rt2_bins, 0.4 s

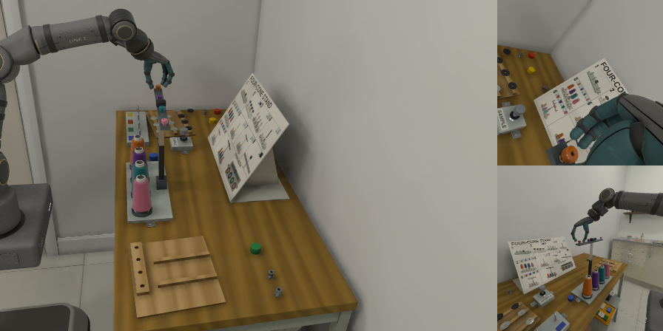R 498 222 296, 1 6 -100, 89 46 4, 27, tips 13 19 104, 18 59 105, 3 59 105. Base. Camera 414 -1036 780, 25 82 -51, 97 -24 10

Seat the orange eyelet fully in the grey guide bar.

0 128 128 172 128 128 128 142 128 128 128 128 128 128 128 128 128 128 128 128
